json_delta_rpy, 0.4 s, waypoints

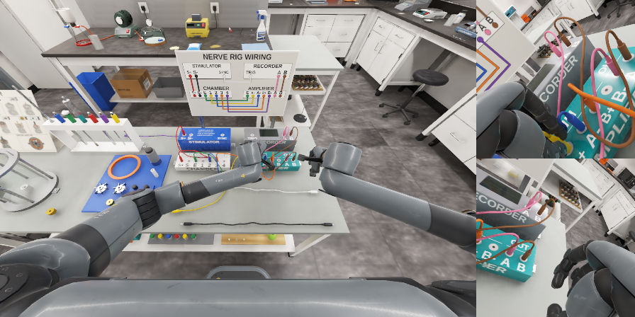R 484 -282 143, 0 0 -100, 94 -34 0, 9, tips 17 29 107, 26 64 109, 6 44 75, -13 40 67. L 598 -93 68, 18 -1 -98, -90 39 -17, 0, tips 16 -38 122, 24 -55 126, 6 -52 124, -13 -42 57. Base. Head 0 52. Camera 122 1 664, 62 0 -79, 0 -100 0

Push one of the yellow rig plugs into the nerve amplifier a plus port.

{"right": {"position": {"x": 2.1, "y": -1.1, "z": -1.2}, "rotation": {"roll": 0.0, "pitch": 0.2, "yaw": 0.0}, "thumb": {"thumb_x": 0.1, "thumb_y": -0.3, "thumb_z": 0.1}, "index": {"index_x": -0.6, "index_y": 0.2, "index_z": 0.0}, "middle": {"middle_x": 0.0, "middle_y": 0.0, "middle_z": -0.8}, "ring": {"ring_x": 0.0, "ring_y": 0.0, "ring_z": 0.1}}, "left": {"position": {"x": 0.1, "y": 0.7, "z": 5.2}, "rotation": {"roll": 0.3, "pitch": 0.6, "yaw": 0.1}, "grip": 0.32, "thumb": {"thumb_x": 0.6, "thumb_y": 15.7, "thumb_z": 2.1}, "index": {"index_x": 1.3, "index_y": -15.8, "index_z": -1.2}, "middle": {"middle_x": 0.0, "middle_y": -19.1, "middle_z": 0.3}, "ring": {"ring_x": 0.1, "ring_y": 0.8, "ring_z": 10.7}}, "base": {"forward": -0.1, "left": 0.0, "turn_left": 0.0}}
